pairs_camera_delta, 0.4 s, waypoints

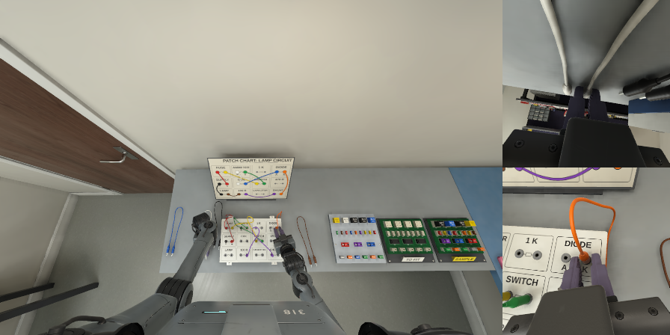R 142 336 893, -17 -34 92, 96 -25 9, 17. L -242 455 893, 0 93 37, 100 0 0, 10. Base. Head 0 69. Camera 1016, 0 -36 -93

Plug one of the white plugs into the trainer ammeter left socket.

R: position x=+22 y=+21 z=-133 rotation rx=-9.5 ry=+3.3 rz=+2.1 | L: position x=+16 y=-47 z=-91 rotation rx=+24.1 ry=-0.3 rz=+0.2 grip=-10
